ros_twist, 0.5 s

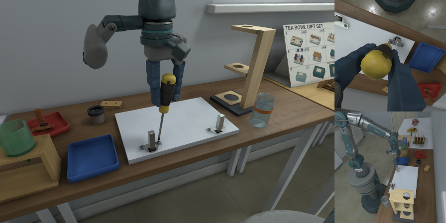R 442 27 162, 0 0 -100, 10 100 0, 30. Base. Camera 88 210 378, 73 -43 -53, -50 -86 1

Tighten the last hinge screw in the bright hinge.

twist: {linear: {x: 0.007, y: -0.004, z: -0.001}, angular: {x: 0.00, y: 0.00, z: 2.04}}
gripper: {position: 0.020}
cmd_vel: {linear: {x: 0.000, y: 0.000}, angular: {z: 0.000}}
